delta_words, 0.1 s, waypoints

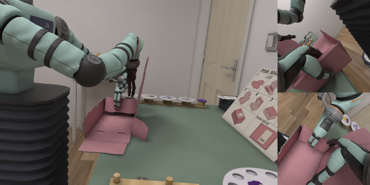R -41 195 860, -18 91 -37, 29 41 86, 81, tips 13 -25 95, 18 103 96, 3 104 97. L -76 278 930, -1 98 -18, 9 18 98, 35, tips 13 -16 104, 18 -64 105, 4 -64 105. Base. Camera 1117, 2 21 98, 100 -8 0

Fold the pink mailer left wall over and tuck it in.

R down 1 ccw 1t501500500m500500500 L left 3 near 1 tipnear 1 close 1t499500500i500501500m499501501 B500500500
